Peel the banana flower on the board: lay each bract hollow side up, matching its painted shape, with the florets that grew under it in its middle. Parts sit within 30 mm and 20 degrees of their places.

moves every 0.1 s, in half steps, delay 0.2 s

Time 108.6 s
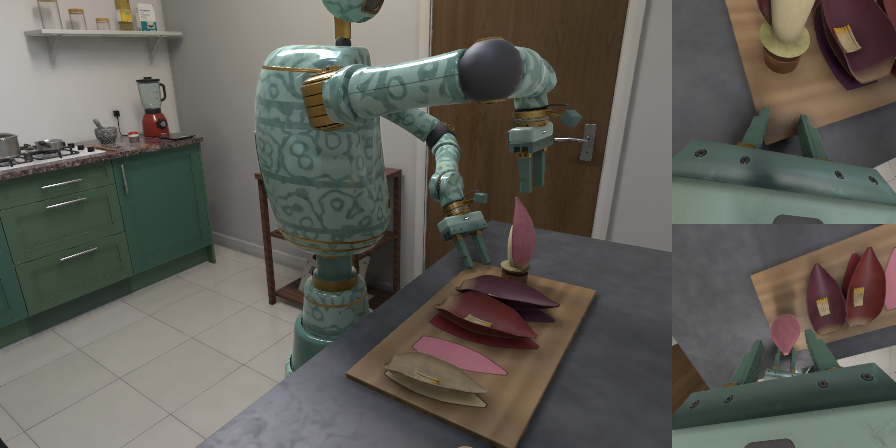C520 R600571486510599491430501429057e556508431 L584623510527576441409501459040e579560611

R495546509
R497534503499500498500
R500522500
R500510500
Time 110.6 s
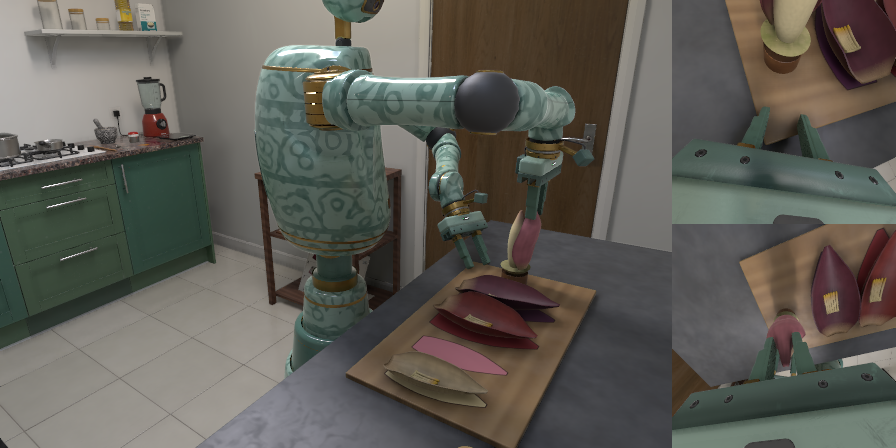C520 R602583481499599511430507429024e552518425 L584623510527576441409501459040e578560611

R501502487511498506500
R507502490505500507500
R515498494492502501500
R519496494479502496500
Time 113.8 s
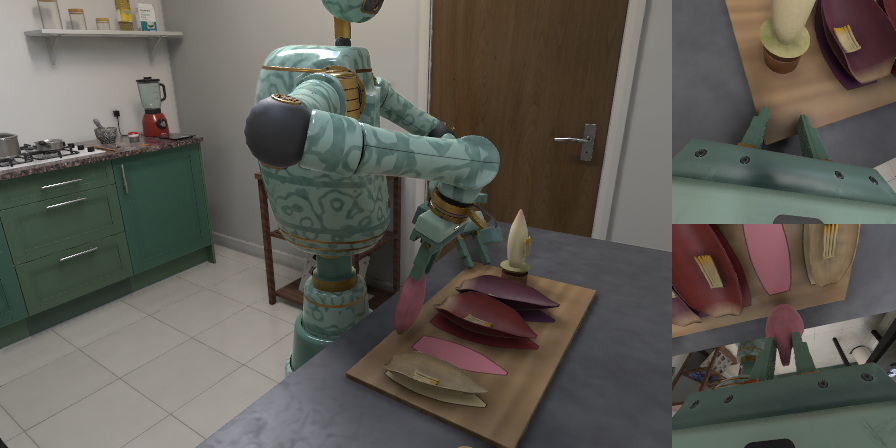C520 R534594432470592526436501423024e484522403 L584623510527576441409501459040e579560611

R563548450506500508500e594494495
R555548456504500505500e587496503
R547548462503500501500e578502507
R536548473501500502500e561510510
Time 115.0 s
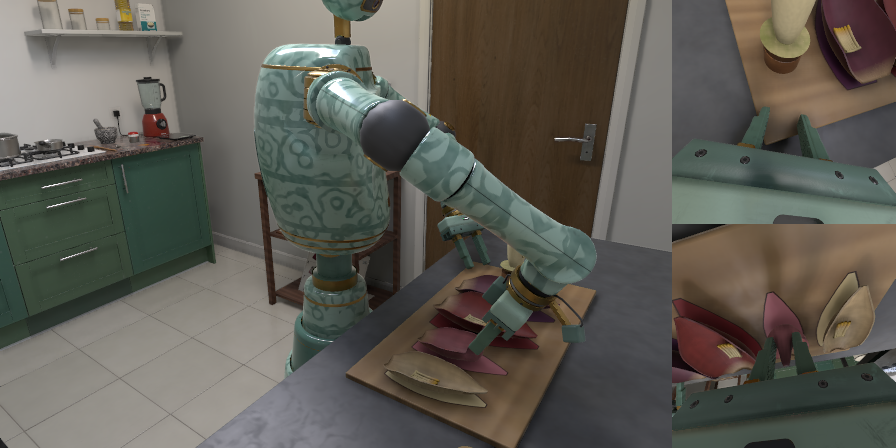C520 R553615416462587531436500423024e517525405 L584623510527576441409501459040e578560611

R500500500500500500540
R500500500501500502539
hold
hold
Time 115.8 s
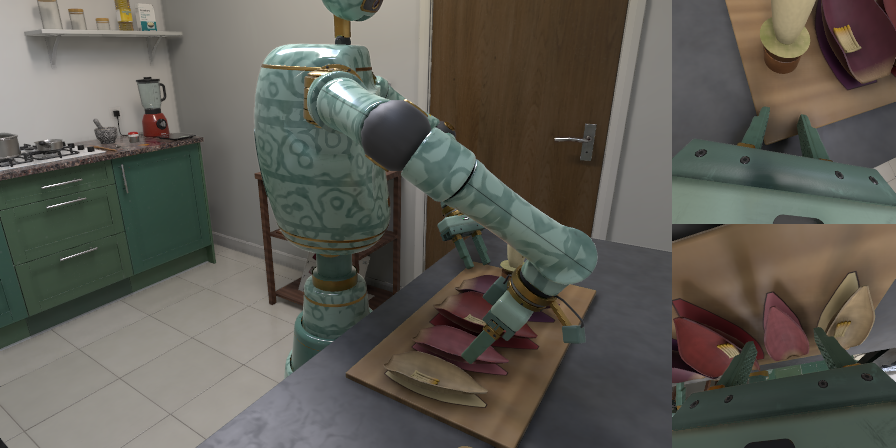C520 R553615416462587531436500423080e517524405 L584623510527576441409501459040e578560611

R508432499495500493500
R520426511495502493460
R535438528495502493460
R552458547494502496476
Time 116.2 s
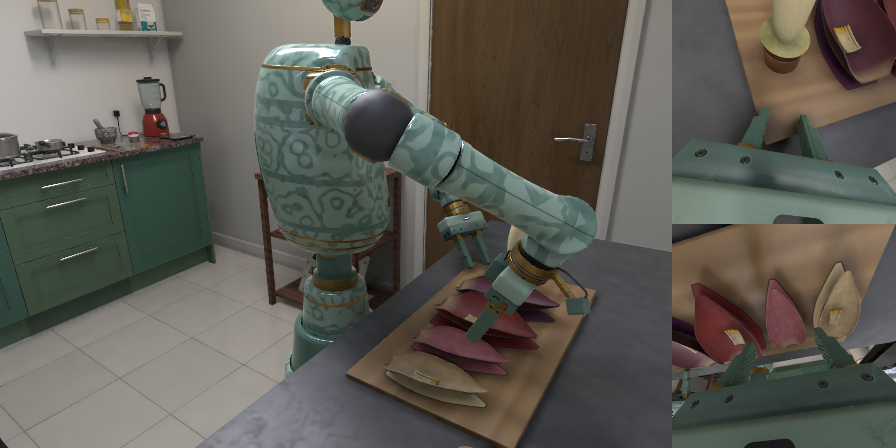C520 R556602416467590529436501423063e511520404 L584623510527576441409501459040e578560611

R565474563496502495500
R573484571496502495500
R574486572496504495500
R574486572496504495500e568490525
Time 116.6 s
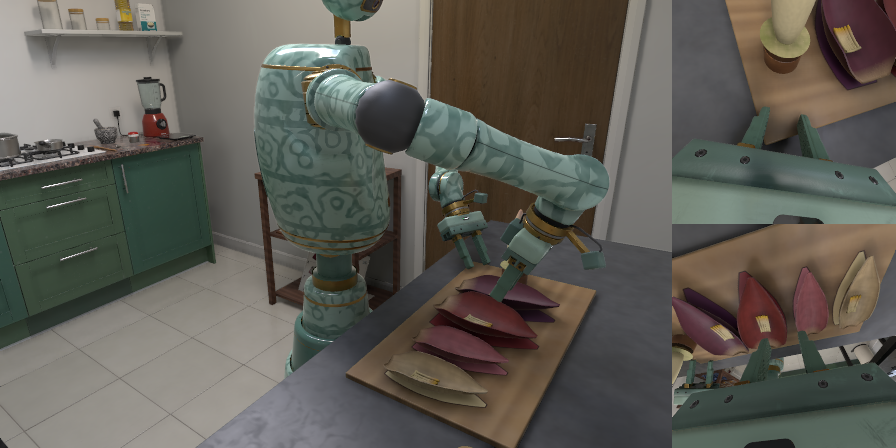C520 R569595429470592525435500424039e520518406 L584623510527576441409501459040e578560611

R574484572497502493500e570486530
R575484572497502493500e567490534
R574486572495504493500e570496539
R574486572496504495500
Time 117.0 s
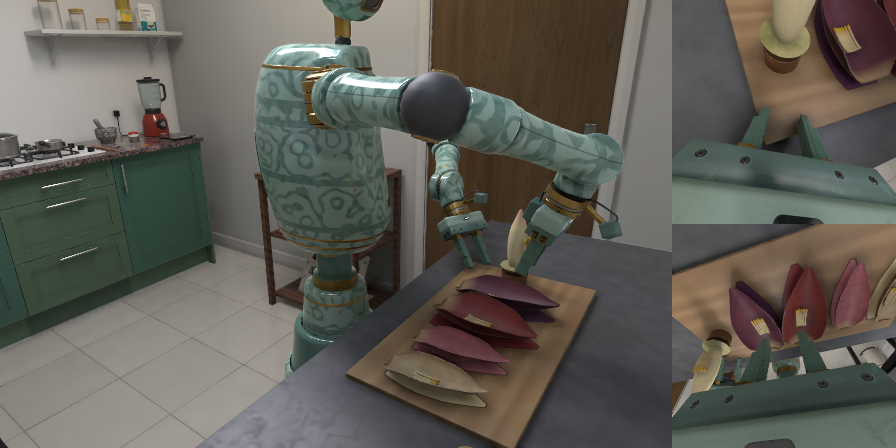C520 R586592445475594523433500425039e535516412 L584623510527576441409501459040e578560611

R574484572496504495500
R563490573495502493500
R551496576497502493500
R533502579497504493500
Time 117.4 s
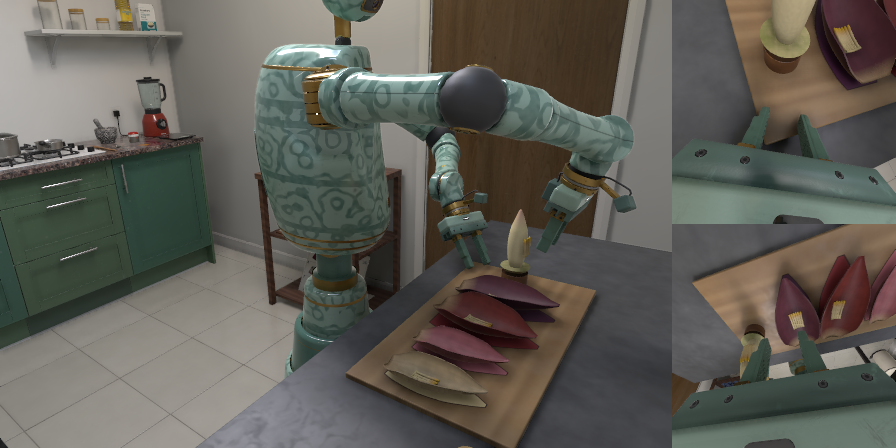C520 R601589461478596520431499427039e550516423 L584623510527576441409501459040e578560611

R512508580496504495500
R499510571496502495500
R495508548
R496504526
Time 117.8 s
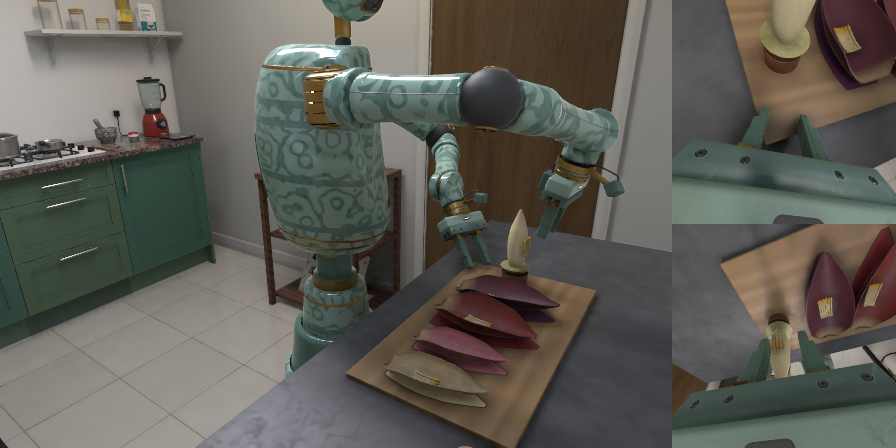C520 R605590478482597517430500429039e557517431 L584623510527576441409501459040e578560611

R498502510
hold
hold
hold
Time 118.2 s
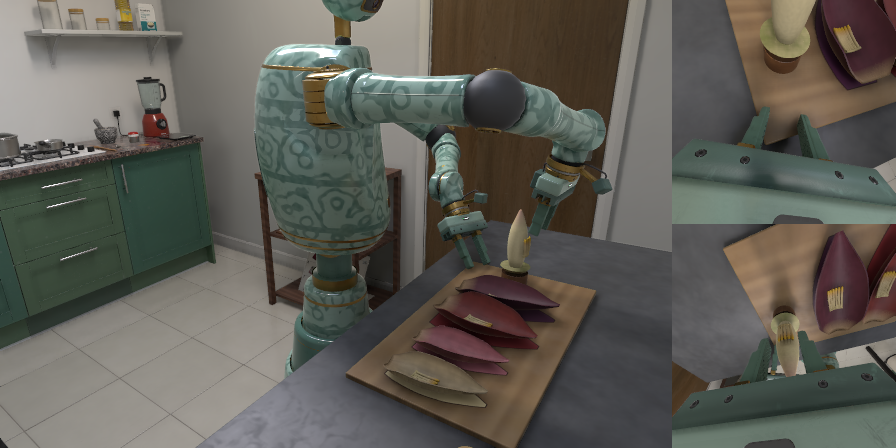C520 R604591482483597517430500429039e558517432 L584623510527576441409501459040e578560611

R497508503
R492520508
R489530509
R489534509
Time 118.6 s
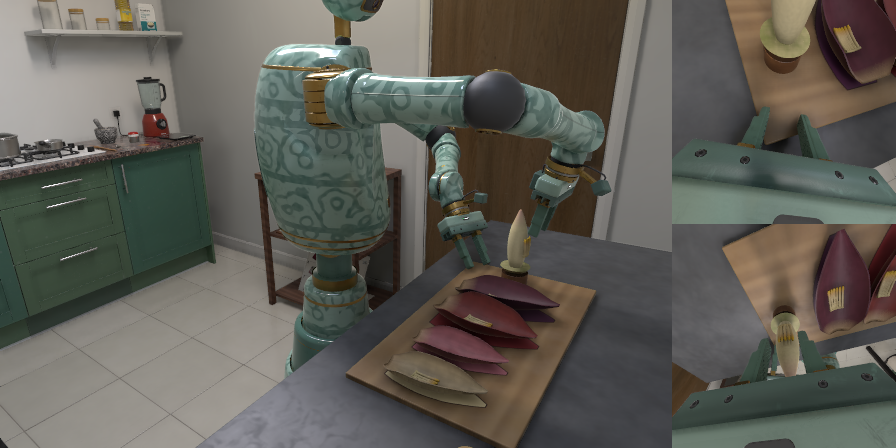C520 R604593482483597517430500429039e558519432 L584623510527576441409501459040e578560611

R491528509
R493520505
hold
R500502500
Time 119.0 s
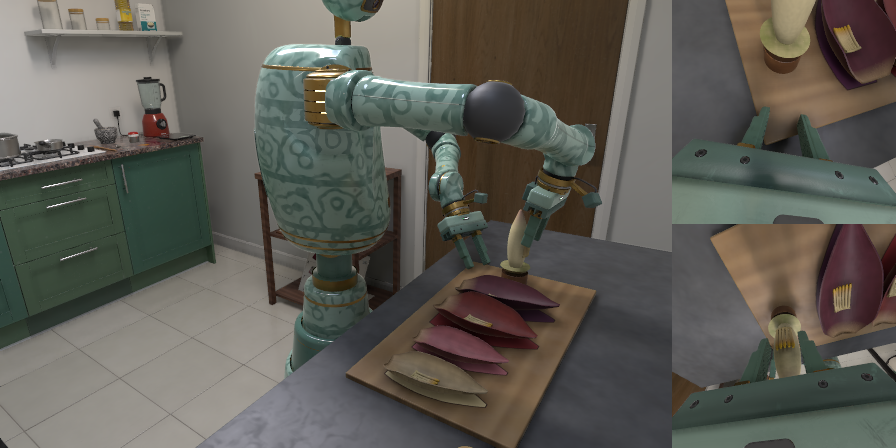C520 R602599484483597517430500429039e558522433 L584623510527576441409501459040e578560611

R500500500500500500486
hold
hold
hold
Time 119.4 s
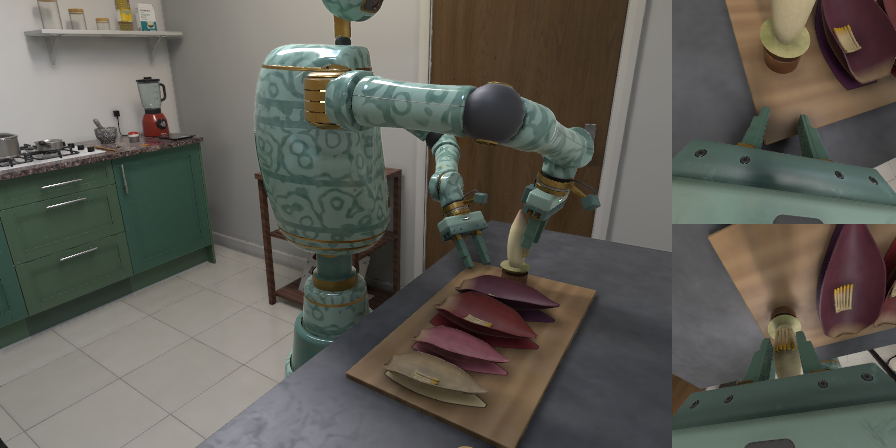C520 R602599484483597517430500429026e558522433 L584623510527576441409501459040e578560611

hold
R503500497
R508500492503500501500
R512500488
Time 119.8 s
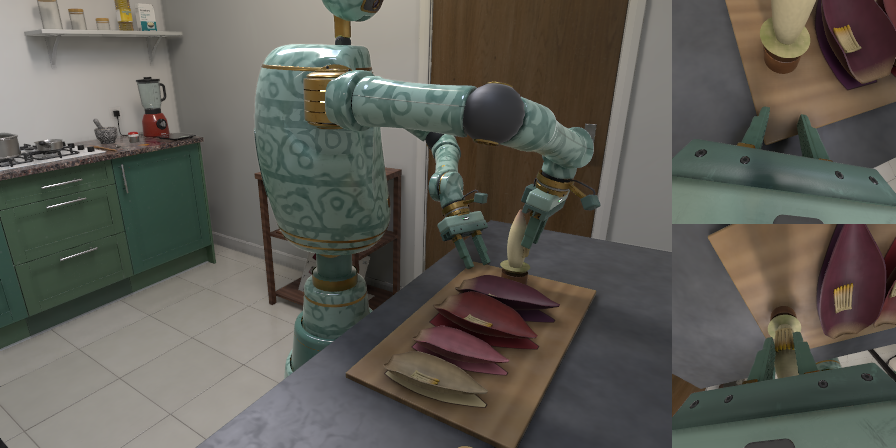C520 R602599484483597517430500429026e558522433 L584623510527576441409501459040e578560611

R515498485503500501500
R519496483501500502500
R520494480
R518492481497500499500
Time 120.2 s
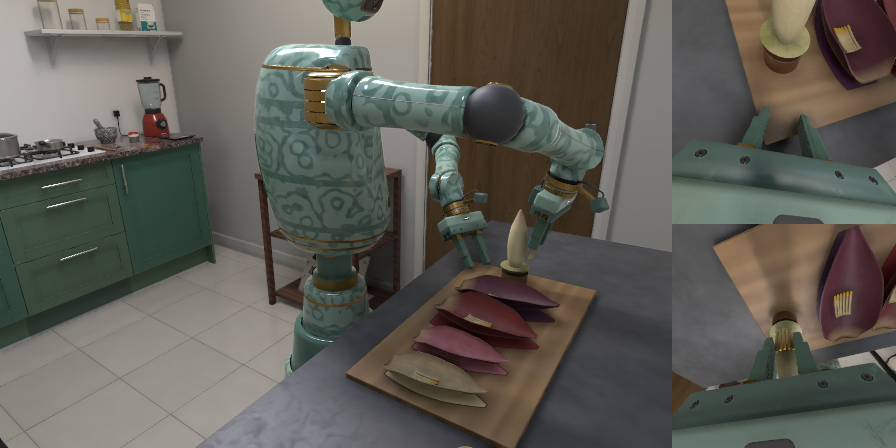C520 R605599481482597519430500429026e559522433 L584623510527576441409501459040e578560611

R517490484497500497500
R511492491
R503496497499500498500
R500500500
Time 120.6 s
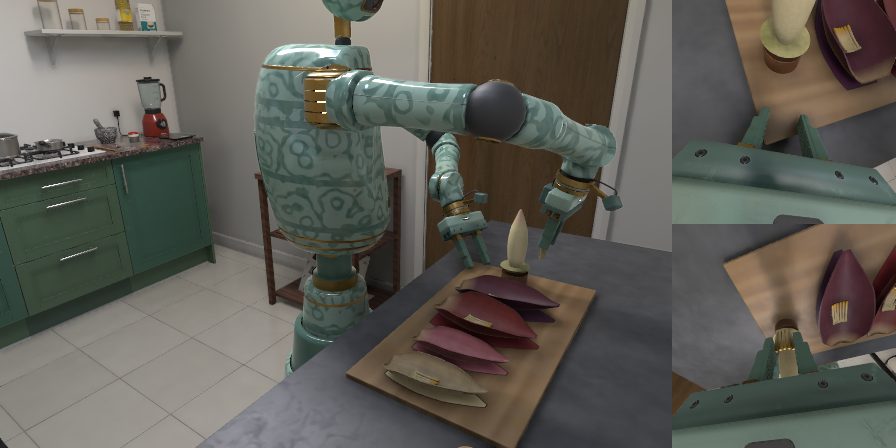C520 R608597477483597517430500429026e559521434 L584623510527576441409501459040e578560611

hold
R499500498
R496492486501500502500
R493484470
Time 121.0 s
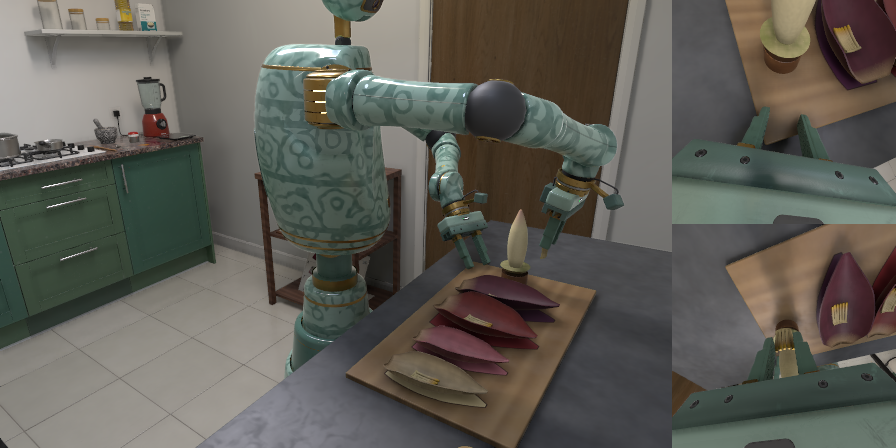C520 R608597477483597517430500429026e559521434 L584623510527576441409501459040e578560611

R484476450504498505500
R471472434507498506500
R450480432507498506500
R430490437506496508500
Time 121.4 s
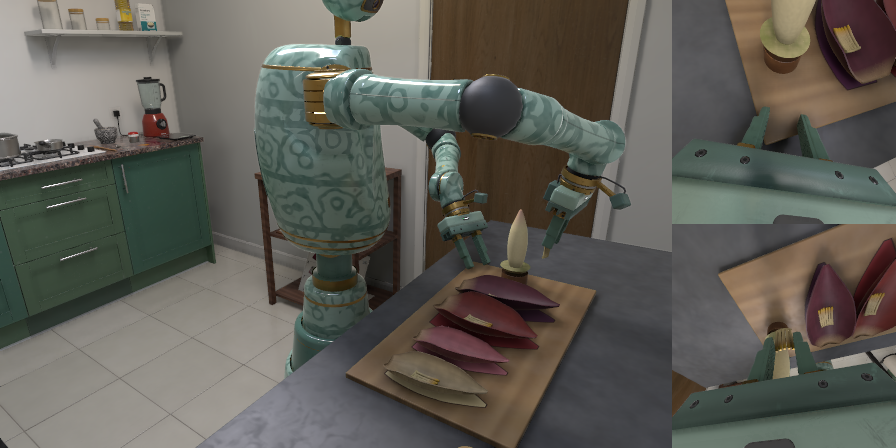C520 R605593467481596520430501428026e554518427 L584623510527576441409501459040e578560611

R418500442506496508500
R410506446506498508500
R407508447509498509500
R405506448509498509500
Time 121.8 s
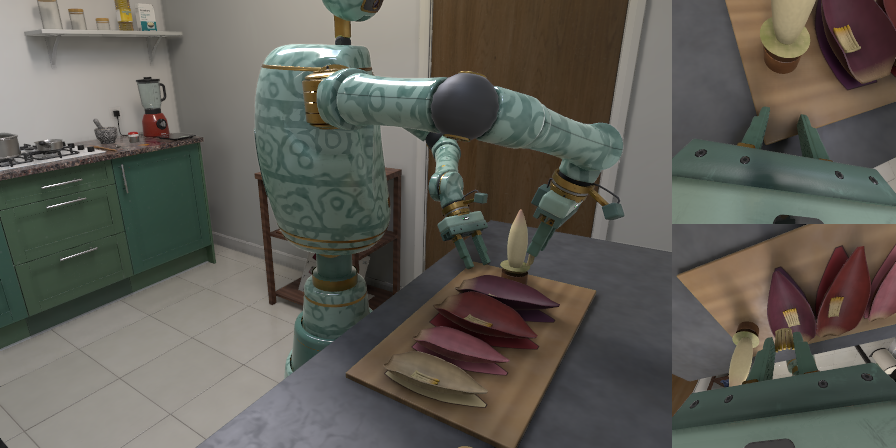C520 R588592454475594524432501427026e539518415 L584623510527576441409501459040e578560611

R405508448506496508500
R407508449506496508500
R407508449507498510500
R408508447507498510500
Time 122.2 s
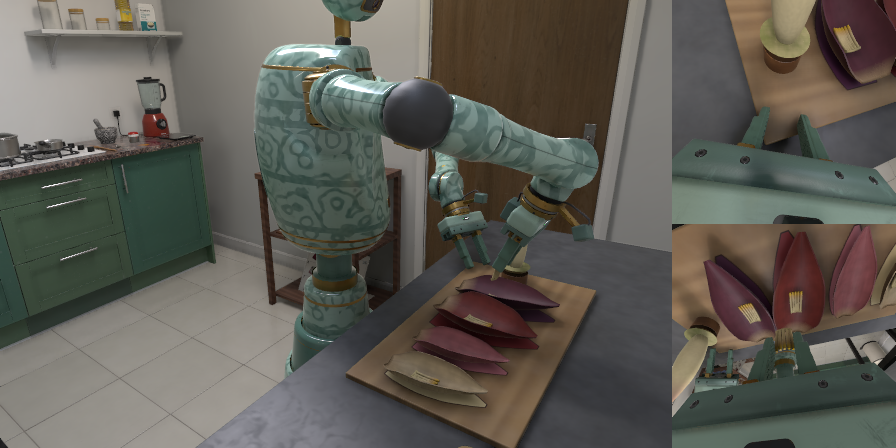C520 R567594443470591528434501425026e521519406 L584623510527576441409501459040e578560611

R418518449506496508500
R429530453506496508500
R444542457504498509500
R459548461503498507500
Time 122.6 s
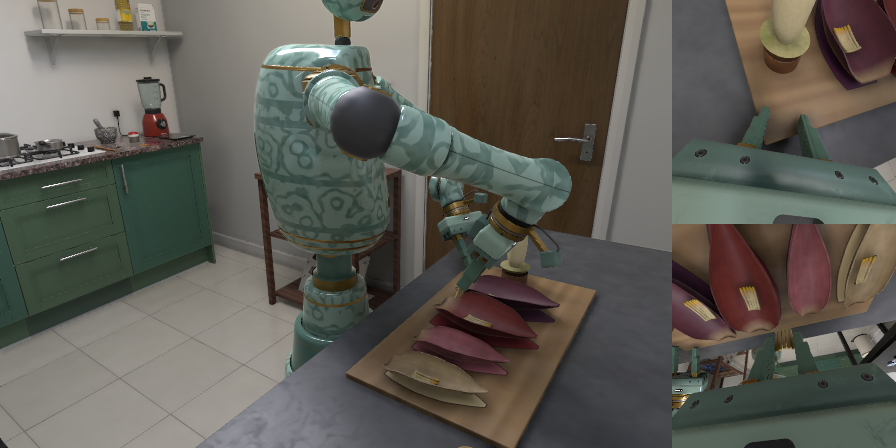C520 R549598432464587532435501424026e505520403 L584623510527576441409501459040e578560611

R474540472504498505500
R484528483
R492514492
hold
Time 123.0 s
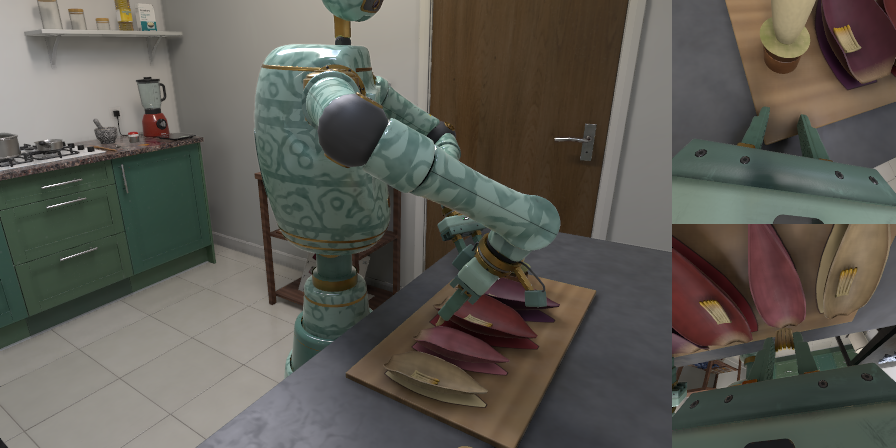C520 R542606426460585534436501423026e504522403 L584623510527576441409501459040e578560611

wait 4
R501500502
hold
hold
hold
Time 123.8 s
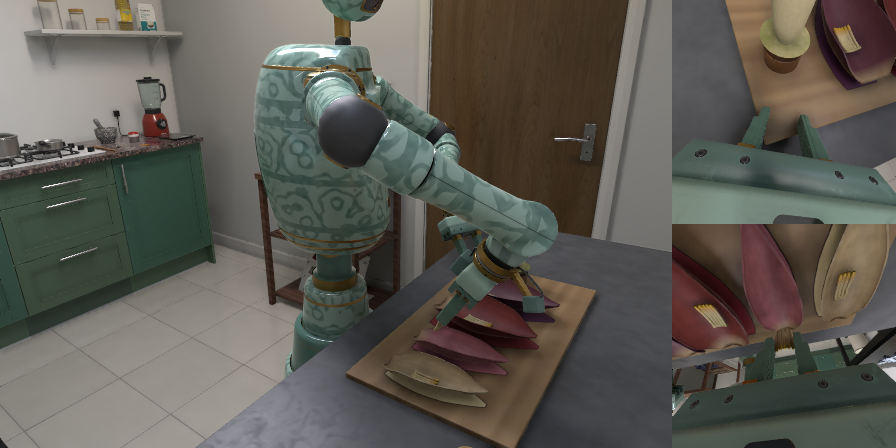C520 R542607426460585534436500423026e504522403 L584623510527576441409501459040e578560611

R502510499502498504500
R502522499505496507500
R501536497509496509500
R501544497509496511500
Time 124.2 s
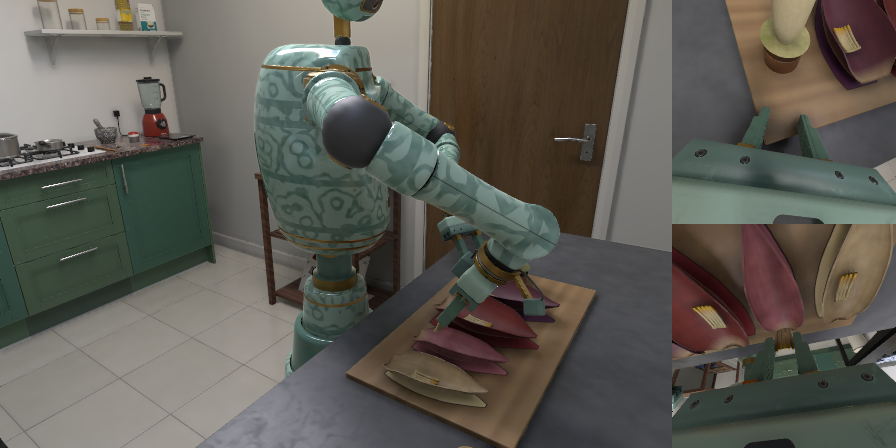C520 R542609425457583535437500422026e507523403 L584623510527576441409501459040e578560611

R503540497509498509500
R507530495505498507500
R509522491
R511518491500500500496
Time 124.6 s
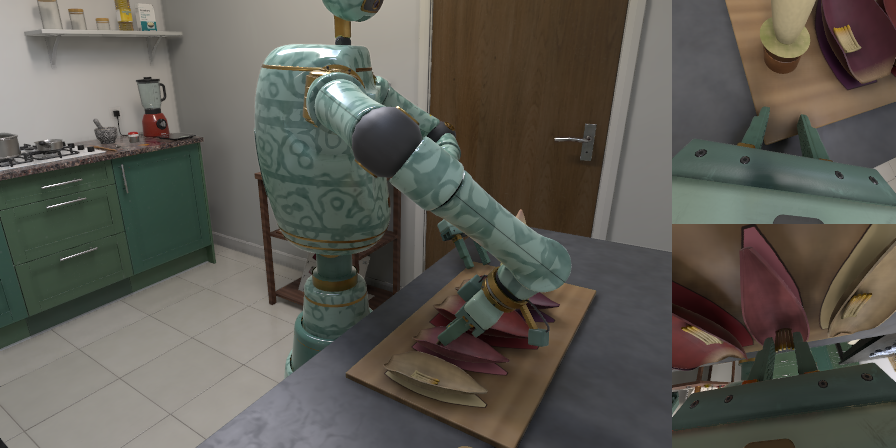C520 R543617424451578539438501421027e516527405 L584623510527576441409501459040e578560611

R508516492499500498509
R505510496
hold
R502500499
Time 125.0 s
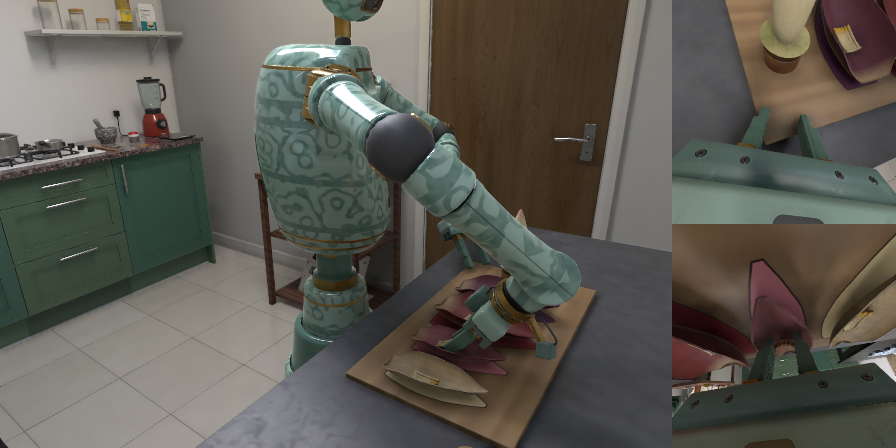C520 R545620423451578539439501421027e519529406 L584623510527576441409501459040e578560611

hold
hold
hold
hold
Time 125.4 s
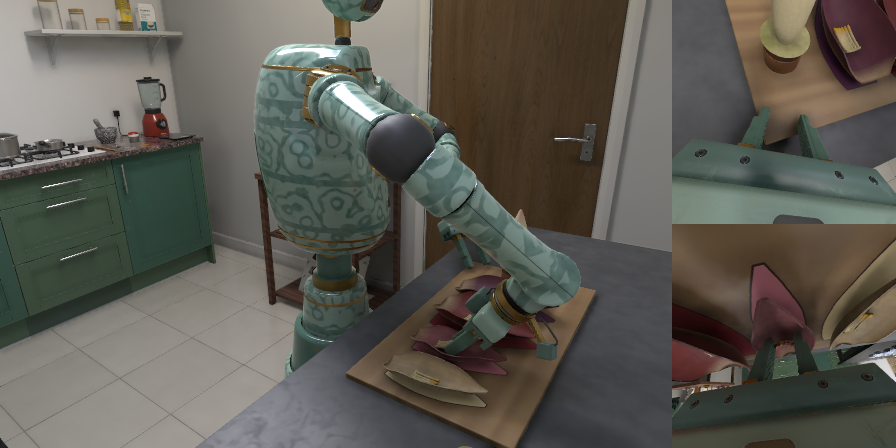C520 R545620423451578539439501421026e519529406 L584623510527576441409501459040e578560611

R500500500500500500510 L498498501501500502540
R500498500500500500508 L498488501
R501488497 L499468503
R503476497497500497500 L498450505
R507456495495500493500 L494440511
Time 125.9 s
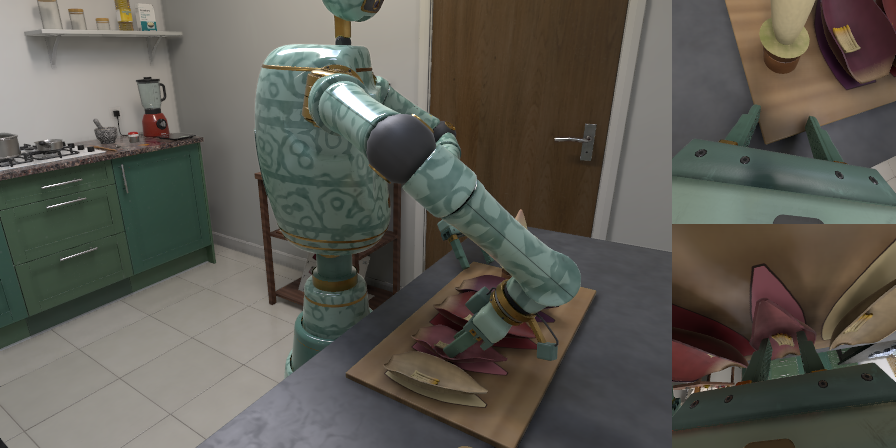C520 R545620423451578539439501421034e519529406 L583621510527576441409500459080e579559612

R511438491494500492540 L492438521e518462521
R516426493491500489540 L488438532
R523420498486502484540 L486438541
R531416501482502479526 L484438542
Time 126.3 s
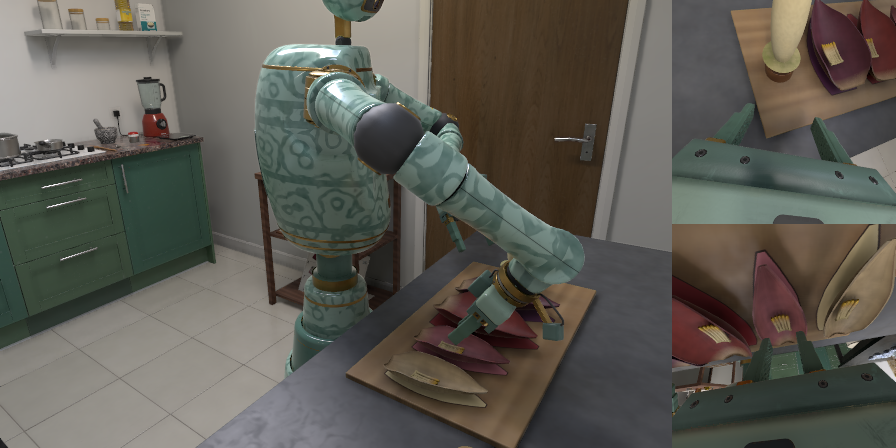C520 R547609421455582535439501421049e512523404 L582608514527576441409500459080e582551617

R535414504481502478500 L485444540
R537414505481502476500 L489458529
R538414507481502476500 L493472518
R536418506481502478500 L497486508
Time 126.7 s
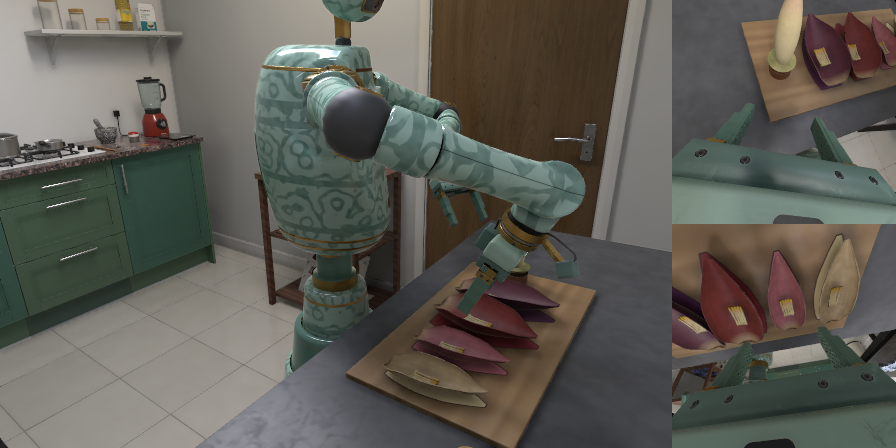C520 R555591422470592524438500422090e502519402 L579595522527576441409500459080e583544625

R533424505482502479500
R526444504486502484500
R517464503491502489500
R508482503
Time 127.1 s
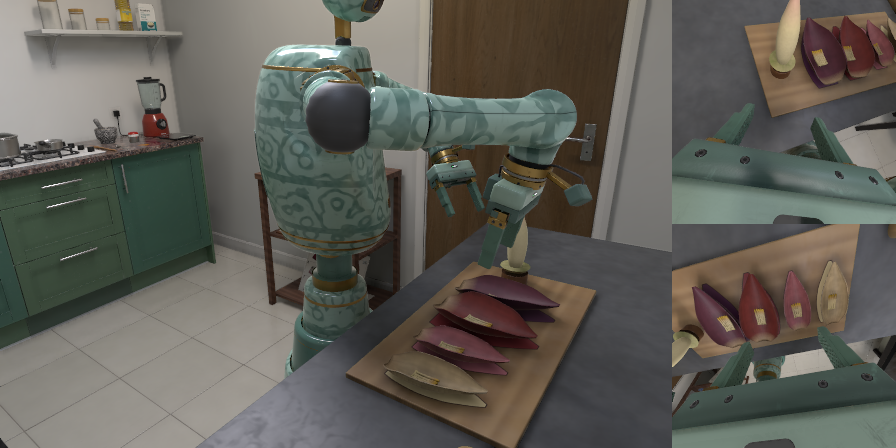C520 R562574423486598511436500423090e500517402 L578593524527576441409500459080e583543625

hold
hold
hold
hold
